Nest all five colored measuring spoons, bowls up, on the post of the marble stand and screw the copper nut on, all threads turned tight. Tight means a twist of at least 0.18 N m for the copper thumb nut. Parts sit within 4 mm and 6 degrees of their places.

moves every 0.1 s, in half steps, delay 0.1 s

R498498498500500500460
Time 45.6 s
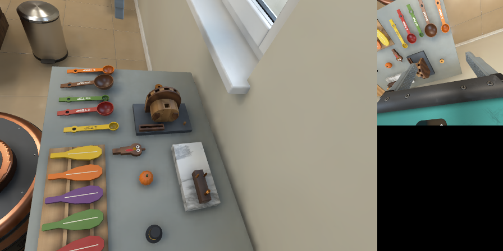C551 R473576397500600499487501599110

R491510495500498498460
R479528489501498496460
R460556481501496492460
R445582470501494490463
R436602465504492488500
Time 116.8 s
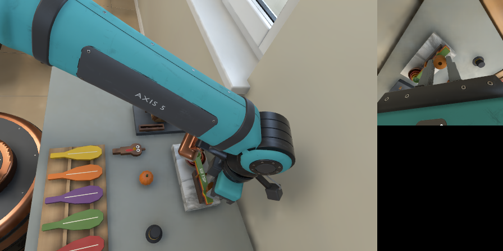C551 R548621294499600501467500406027

R494506502
R494512502
R496512501497500499500
R498514501
R498512501
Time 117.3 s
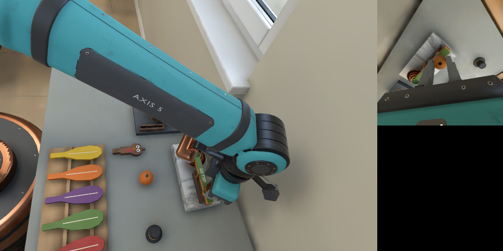C551 R548623294500600500467500406027

R497508503
hold
hold
R498500501502526499500
R498500501502556499500
R498500501502592499500
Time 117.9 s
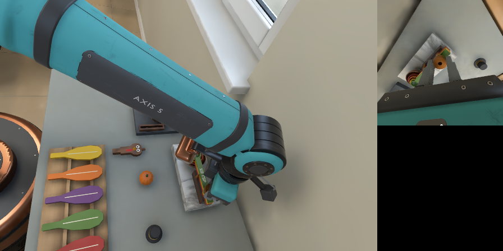C551 R548625294500600499462500408027

R498500501502616499500
R497500502502630499500
R497498503501636499500
R497498500501636498500
R497498501501638498500
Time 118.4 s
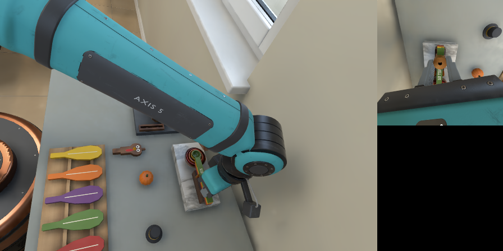C551 R548625294500600499406500466027

R498498501500638498500
R498498502502638498500
R496498501502638498500
R496498501501638497500
R497498502500636500500
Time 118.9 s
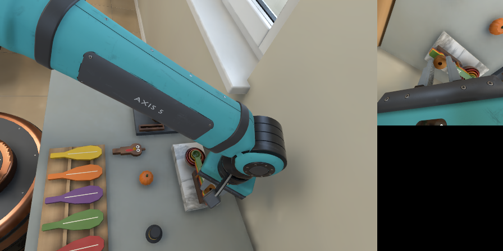C551 R548625294500600500419500559027

R496498501500636500500
R496498502500636500500
R497498501500638500500
R496498501502638500500
R496498502502638500500
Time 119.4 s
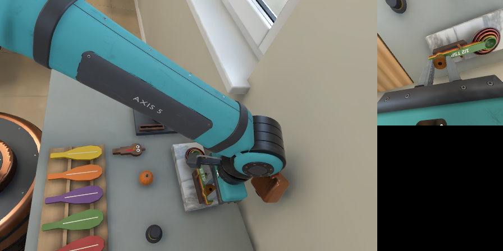C551 R548625294501600500504500600027

R496498503502636500500
R496498501502636499500
R497498502503636501500
R497498503503638500500
R496498502502638501500
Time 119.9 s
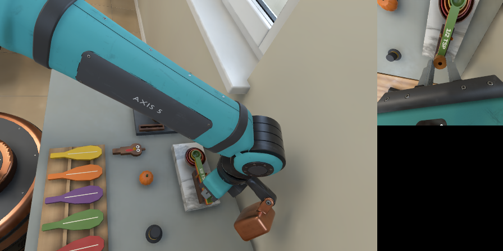C551 R548625294501600500585500553027

R496498503502638501500
R498498501502636501500
R498498502502636500500
R496498502502636500500
R497498503502636499500
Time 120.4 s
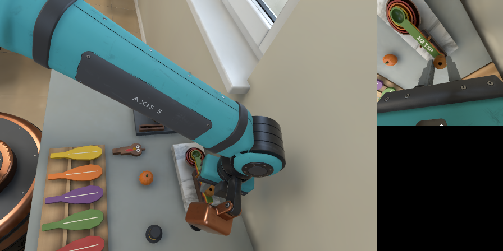C551 R548625294501600500591499459027

R497498502503636501500
R497496503501634502500
R498496503502620501500
R496496503502598501500
R498496501502562501500
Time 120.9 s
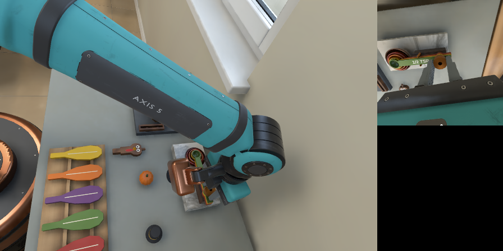C551 R548625294501600499522499402027

R498496502502532500500
hold
hold
hold
R498498502502500500512
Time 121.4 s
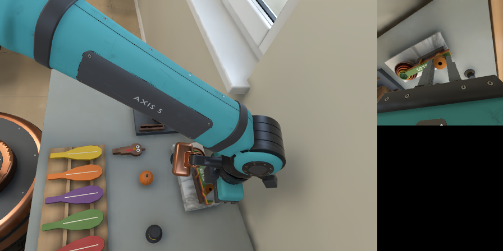C551 R548625294500600499502499400027

hold
hold
hold
R498496502500494500500
R498496502500472500500
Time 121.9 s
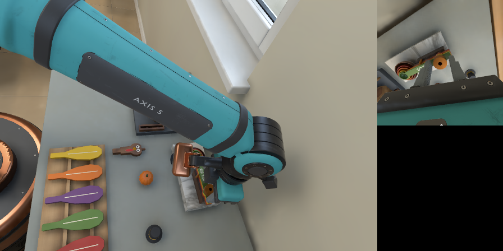C551 R548625294500600500502500400039

R498496502500442500500
R498496502500406500500
R498498502498378500500
R498498501498362499500
R497498501498356499500
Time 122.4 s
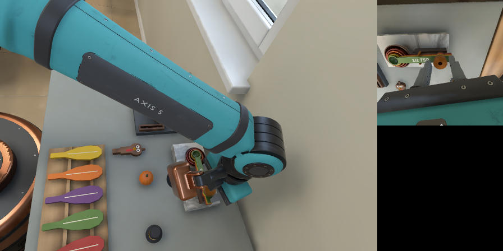C551 R548625294500600500561500421039

R499496502498354499500
R498496501499354498500
R498496501499354498500
R498496501500356500500
R498498502500356500500
